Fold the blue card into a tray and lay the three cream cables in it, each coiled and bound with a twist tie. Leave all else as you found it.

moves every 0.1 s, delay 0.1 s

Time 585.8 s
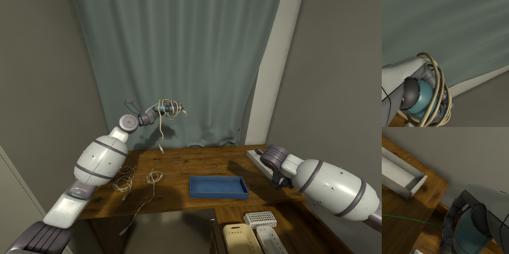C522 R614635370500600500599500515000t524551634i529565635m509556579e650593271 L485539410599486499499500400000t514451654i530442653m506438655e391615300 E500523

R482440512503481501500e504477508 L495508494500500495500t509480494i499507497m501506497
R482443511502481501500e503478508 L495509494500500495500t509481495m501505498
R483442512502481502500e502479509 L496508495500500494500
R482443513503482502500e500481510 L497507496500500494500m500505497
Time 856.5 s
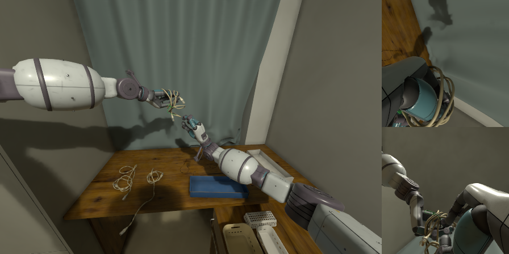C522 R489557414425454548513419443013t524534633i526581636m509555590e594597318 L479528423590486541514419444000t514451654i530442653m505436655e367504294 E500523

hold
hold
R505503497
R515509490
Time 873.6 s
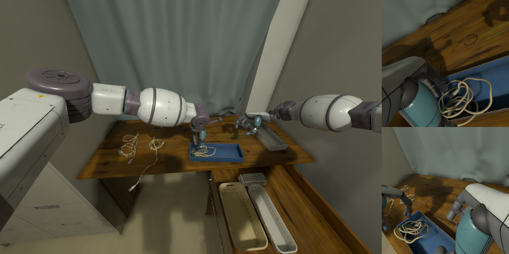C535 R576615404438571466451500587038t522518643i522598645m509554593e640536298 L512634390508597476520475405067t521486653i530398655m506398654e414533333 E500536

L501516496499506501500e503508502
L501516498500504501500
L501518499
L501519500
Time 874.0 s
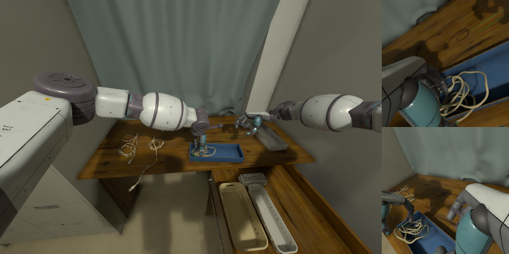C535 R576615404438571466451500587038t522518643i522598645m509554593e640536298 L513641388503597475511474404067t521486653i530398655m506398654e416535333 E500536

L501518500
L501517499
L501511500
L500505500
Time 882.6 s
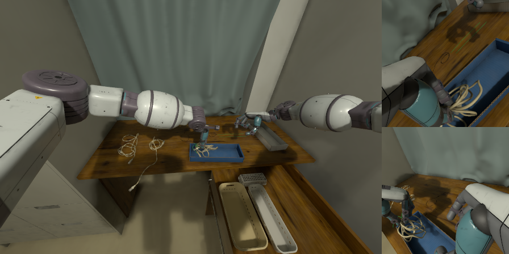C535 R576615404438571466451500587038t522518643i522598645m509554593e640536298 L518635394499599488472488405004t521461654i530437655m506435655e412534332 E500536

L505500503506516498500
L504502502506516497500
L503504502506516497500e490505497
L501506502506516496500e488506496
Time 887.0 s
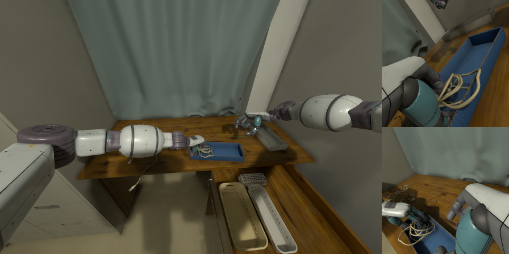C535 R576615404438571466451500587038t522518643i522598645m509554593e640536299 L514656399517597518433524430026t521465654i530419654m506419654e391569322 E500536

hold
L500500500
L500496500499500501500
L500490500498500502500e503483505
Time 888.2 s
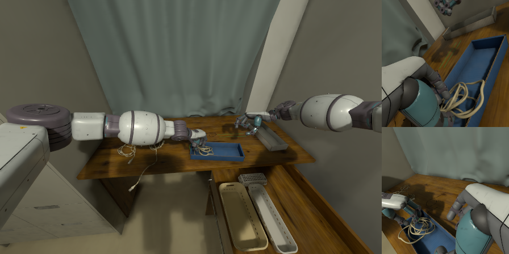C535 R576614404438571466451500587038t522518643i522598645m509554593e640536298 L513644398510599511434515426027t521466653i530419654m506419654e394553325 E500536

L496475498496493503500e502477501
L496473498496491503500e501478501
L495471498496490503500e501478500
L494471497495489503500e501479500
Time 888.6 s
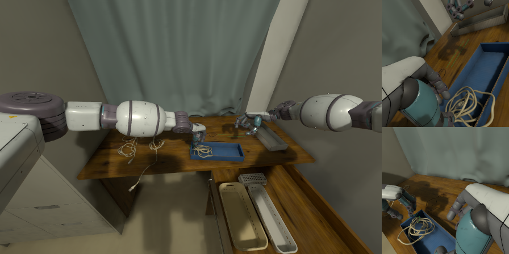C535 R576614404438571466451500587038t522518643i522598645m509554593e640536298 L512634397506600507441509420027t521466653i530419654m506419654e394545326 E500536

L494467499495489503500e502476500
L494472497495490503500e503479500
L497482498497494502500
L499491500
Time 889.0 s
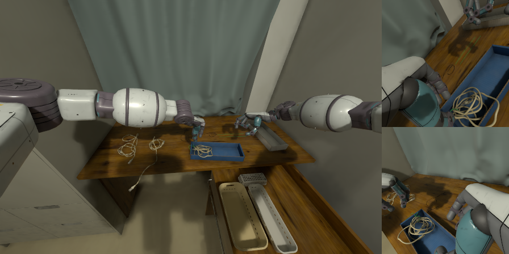C535 R576615404438571465451500587038t522518643i522598645m509554593e640537298 L509621396501600500455501411027t521466653i530419654m506419654e395536326 E500536

hold
hold
hold
hold
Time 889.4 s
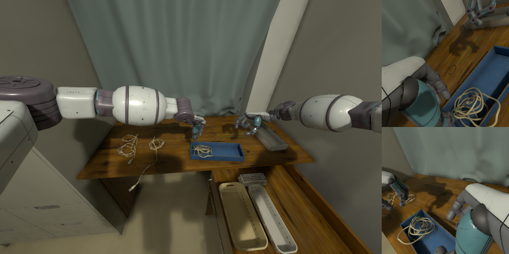C535 R576615404438571466451500587038t522518643i522598645m509554593e640536298 L509621396500600500455500411027t521466653i530419654m506419654e395535326 E500536

L506507492500492500500t500502500i500498500m500498500
L513514484500485500500
L517518480500481501500
L517517482500481501500e522509510
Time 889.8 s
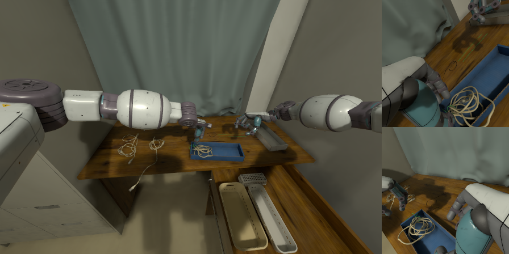C535 R576615404438571466451500587038t522518643i522598645m509554593e640536299 L512624392501600500468500405030t521467653i530417654m506417654e398537327 E500536

L516517482500481500500e525509510
L515517481501482500500
L513517483501484501500
L511518486500487501500
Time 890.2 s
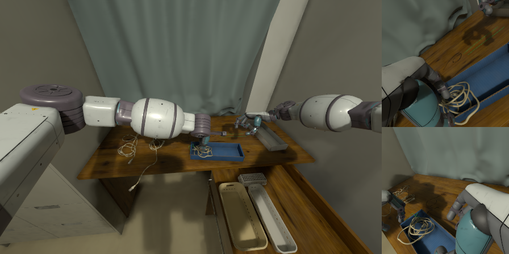C535 R576615404438571466451500587038t522518643i522598645m509554593e640536298 L517630385501600500492500400030t521468653i530417654m506417654e407542331 E500536

L508518490500490501500
L506517493500493500500e514510505
L503518496500496500500e510509503
L502518498e507510502
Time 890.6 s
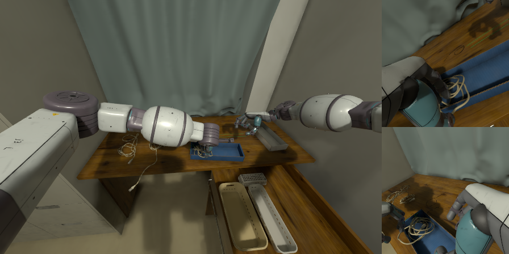C535 R576615404438571466451500587038t522518643i522598645m509554593e640536298 L521638380500600500508500400030t521468653i530417654m506417654e414547333 E500536

L501517500e504510500
L500518500e503510500
L500511500
hold
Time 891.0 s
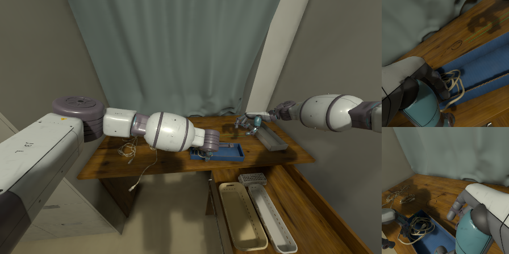C535 R576615404438571466451500587038t522518643i522598645m509554593e640536298 L522646380500600500509500400030t521468653i530417654m506417654e416551334 E500536

hold
Lt501499500i500501500m500501500
Lt501495500i500504500m500504500
hold
Li500504500m500504500
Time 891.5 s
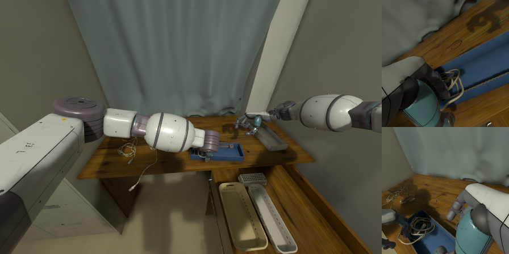C535 R576615404438571466451500587038t522518643i522598645m509554593e640536298 L522646380500600501508501400026t522465653i530419654m506419654e416552334 E500536

Lt500497500i500504500m500504500
Lt499497500i500504500m500504500
Li500504500m500504500
Lt500497500i500504500m500504500
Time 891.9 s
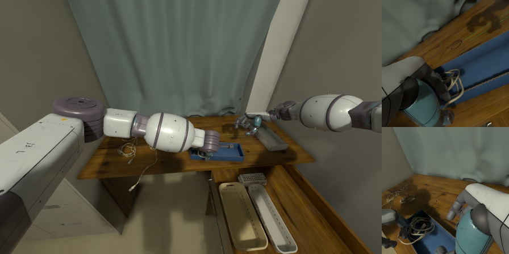C535 R576615404438571466451500587038t522518643i522598645m509554593e640536298 L522646380500600501508500400017t521461653i530424654m506424654e416552334 E500536

Lt500497500i500504500m500504500
Lt500497500i500505500m500504500
Lt500497500i500505500m500505500
Lt500497500i500505500m500505500
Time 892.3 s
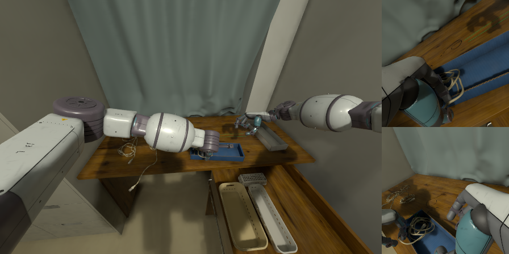C535 R576615404438571466451500587038t522518643i522598645m509554593e640536298 L522646380500600501508500400009t521458653i530429655m506428654e416552334 E500536

Lt500497500i500505500m500505500
Lt500496500i500505500m500505500
Lt500495500i500506500m500505500
Lt500494500i500507499m500506500
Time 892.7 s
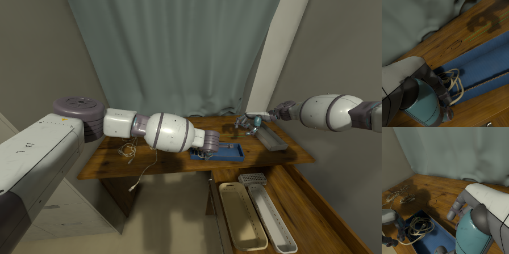C535 R576615404438571466451500587038t522518643i522598645m509554593e640536298 L522646380500600501508501400004t521457653i530433655m506433655e416552334 E500536

Lt500496499i500504499m500502499
Lt501489497i500508497m500505498
Lt501483495i499511496m501506497
Lt501481494i499513495m501508497
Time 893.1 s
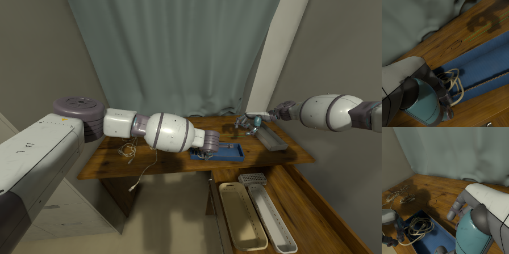C535 R576615404438571466451500587038t522518643i522598645m509554593e640536298 L522646380500600501508501400001t521456654i530436655m505435655e416552334 E500536

hold
hold
hold
hold
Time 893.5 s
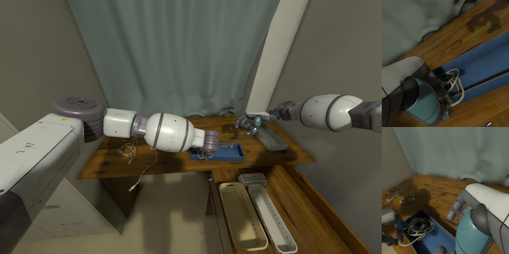C535 R576615404438571466451500587038t522518643i522598645m509554593e640536298 L522646380500600501508501400000t521454654i530438655m506438655e416552334 E500536

hold
hold
hold
hold
hold
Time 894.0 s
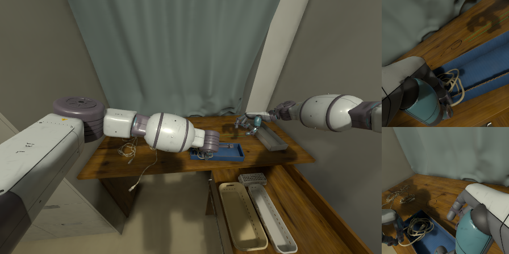C535 R576615404438571466451500587038t522518643i522598645m509554593e640536298 L522646380500600501508501400000t522454654i530438655m506438655e416552334 E500536

hold
hold
hold
hold
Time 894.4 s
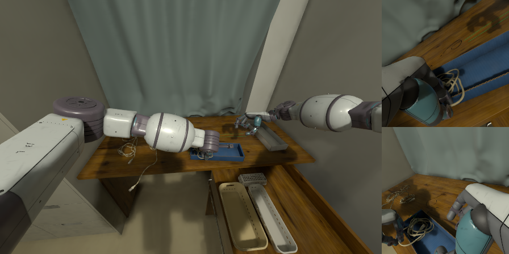C535 R576615404438571466451500587038t522518643i522598645m509554593e640536298 L522646380500600501508501400000t522454654i530438655m506438655e416552334 E500536

hold
L504501505500498500500
L509502511500496500500
L512502513499495500500
L512502513500495500500
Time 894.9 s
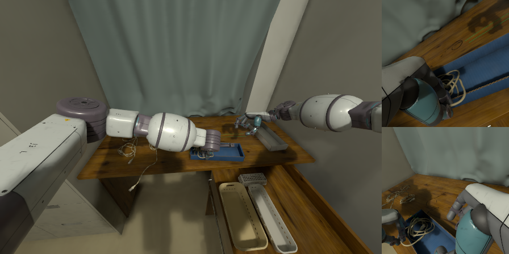C535 R576615404438571466451500587038t522518643i522598645m509554593e640536299 L523646382500600501511500401000t521454654i530438655m506439655e419553334 E500536

L511502513500495500500
L511503513500496500500
L510503513501496500500
L510505512501497500500e517502503
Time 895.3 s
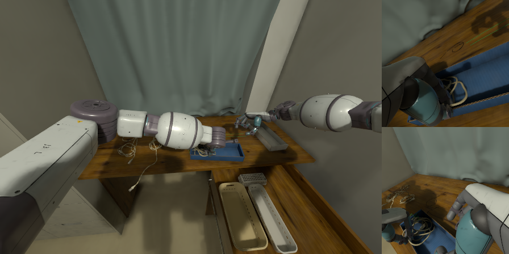C535 R576615404438571466451500587038t522518643i522598645m509554593e640536298 L527647387500600500517500402000t521454654i530438655m506439654e426555335 E500536

L509507511
L509510510
L507513509
L507518508
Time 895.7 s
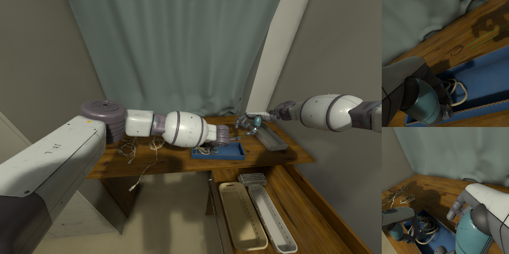C535 R576614404438571466451500587038t522518643i522598645m509554593e640536299 L532648393500600500521500402000t521454653i530438655m506439654e432556337 E500536

L506522506
L504527505m500503498
L503532505
L503537505
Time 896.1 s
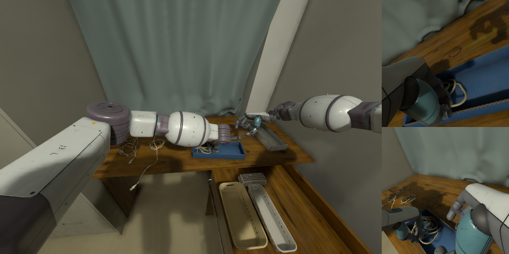C535 R577614404438571466451500587038t522518643i522598645m509554593e641537300 L534648395500600500520500402000t519453653i530438654m506440654e435557338 E500536

L502537505
R502507508 L502506507499500500500e500500500
R502506508
hold
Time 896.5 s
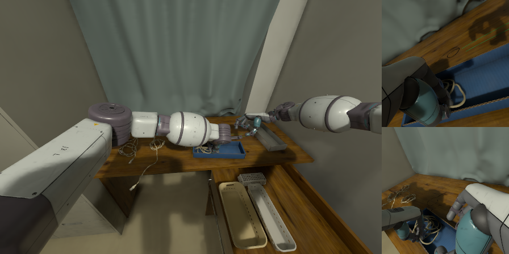C535 R576616404438571466451500587038t522518643i522598645m509554593e640538301 L535648395500600498520498402000t518452652i530439654m506438654e435558339 E500535

hold
hold
L499506499
L499505501
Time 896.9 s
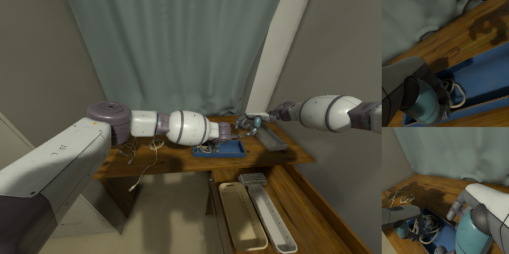C535 R576615404438571466451500587038t522518643i522598645m509554593e640537299 L535648395501600498520498402000t518451652i530439654m506438654e435557337 E500536

L499504501
hold
L499502499
hold
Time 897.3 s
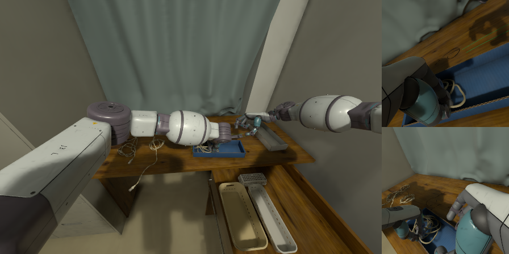C535 R576616404438571466451500587038t522518643i522598645m509554593e640537299 L535648395501600498520498402000t518452652i530439654m506438654e435557337 E500536

R500502501t501501497i501498497 L500502499
R500507501502496498500t502505492i502495492
R499512501505492495500t502505492i502496492
R498515501507490494500t501504493i501496494 L500502500
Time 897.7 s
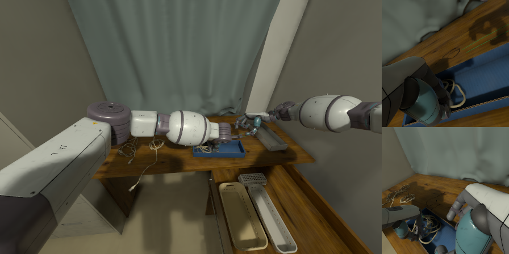C535 R576616404440572465450499586034t523520640i523596642m509554593e640537299 L535648395501600499520499402000t518452652i530439654m506438654e435557337 E500536

R499515502507490494500t501503496i501496497
R500516501507490494500t500503498i500495499
R499514501507490494500
R499514501507490493500t500502500i501495500
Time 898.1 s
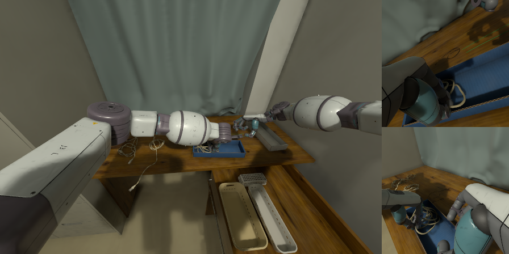C535 R576622404450579465439496579027t524525633i525591635m509554593e636539303 L535648395501600499520499402000t518452652i530439654m506438654e435557337 E500536

R498514501507491493500t500502500i501495500
R498515501507491494500t500504500i500495500
R499515501507490494500t500505500i500495500
R500515501507490494500i500495500
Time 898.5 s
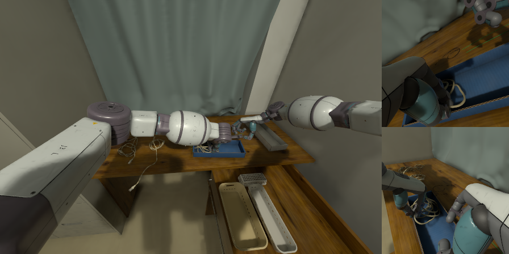C535 R576628405463587468428495569022t524527633i526585635m509554593e633540306 L535648395501600499520499402000t518452652i530439654m506438654e435557337 E500536

R499514501508490494500t500503500i501495500
R498515500508490494500t500503500i501495500
R498515500507490493500t500503500i501495500
R499515500506491494500t500504500i500495500
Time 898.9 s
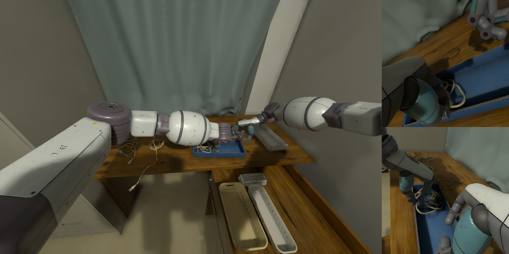C535 R577635406476594474417495556013t524533633i526578635m509554593e631542308 L535648395500600499520499402000t518452652i530439654m506438654e435557337 E500536

R499514500506492494500t500504500i500495500
R500515500506492495500t500504500i500495500
R499515500506493496500t500504500i501495500
R499516500505494496500t500504500i501495500
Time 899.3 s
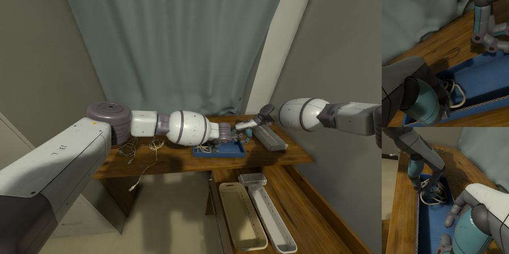C535 R577641406487597480411497545006t524537633i527572636m509554593e629543310 L535648395501600499520499402000t518452652i530439654m506438654e435557337 E500536

R499515501504495496500t500504500i501495500
R500515501503496497500t500505500i500496500
R500516500502497498500t500505500
R500516500501498499500t500505500
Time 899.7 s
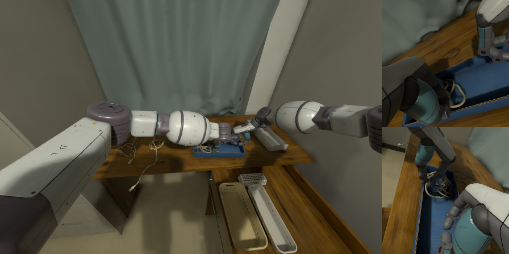C535 R577647406494599485407500538000t524542634i528566636m509554593e628545311 L535648395501600499520499402000t518452652i530439654m506438654e435557337 E500536

R500516500501499499500t500505500
R500516500t500505500
R500517500t500505500
R501520499t500501499i501498499e495510504
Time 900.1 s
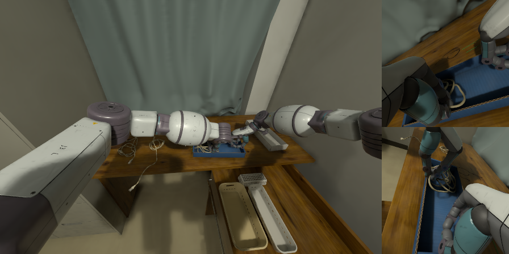C535 R577653407495599487407500536000t525548634i528566636m509554593e626548312 L535648395501600499520499402000t518452652i530439654m506438654e435557337 E500536

R502523499t500501499m500500497 L500502501
R502519501i501496498m500500496
R502517501 L500501502
R502512499t499500499i500498499m500500496 L501502504497501500500
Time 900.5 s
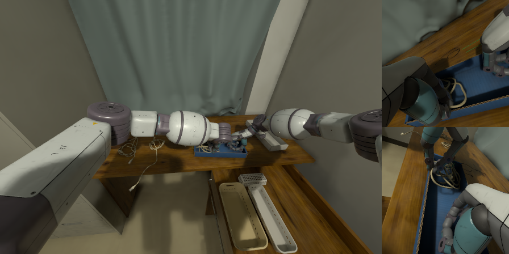C535 R576660406496599487407501536000t525550633i528566636m509554590e624551313 L535648395501600499520498402000t518452652i530439654m506438654e435557337 E500536

L502502508495502500500
R502504500t500503498i501496498m500500497 L503501511494502499500
Rt501507497i501492496m500500497 L504501511494502499500
Rt501508497m500500496 L505502511493502498500
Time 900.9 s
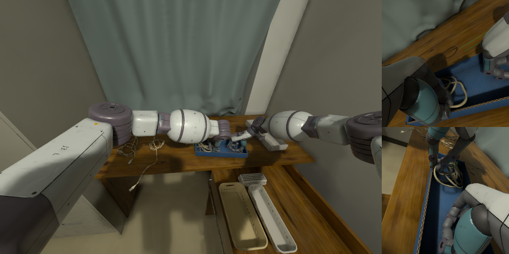C535 R576662407496599487407501536000t524549633i528565635m509554586e624553314 L536648397501600493518493402000t518452653i530439654m506438654e436558337 E500536

Rm500500496 L505502511493502498500
R501503499m500500496 L504502512494501499500
Rm500501497 L504501511495501499500e509500501
L503501507497501499500
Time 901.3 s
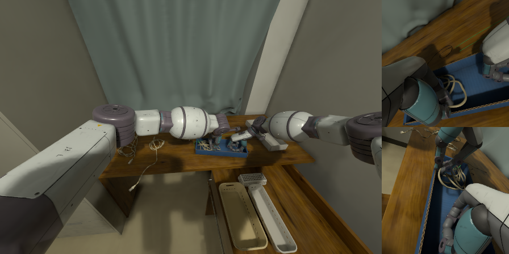C535 R577662407496599487407500536000t524549633i528565635m509554582e624554314 L537649401502598483515483403000t518452653i530439654m506438654e439559337 E500536

Rm500501498
hold
hold
R508487502 L501498502500500500500
